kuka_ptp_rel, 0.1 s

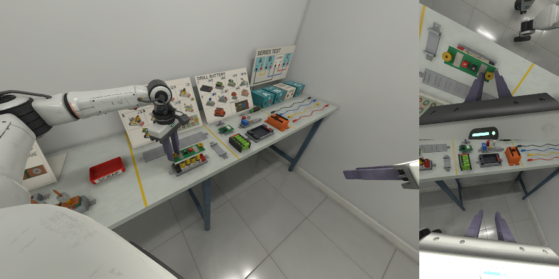R joints 79 62 -70 106 -95 66 4, 557 -226 183, 45 36 -82, 63 -77 0, 36. L joints 89 68 -89 106 -91 90 -48, 434 351 101, 0 0 -100, -100 -6 0, 31. Torso joints 387. Base. Head 27 40. Camera 146 39 515, 68 35 -64, 46 -89 0

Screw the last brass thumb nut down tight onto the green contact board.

L: PTP_REL {A1 -0.42, A2 -0.01, A3 0.49, A4 -0.01, A5 -0.12, A6 0.13, A7 11.88}
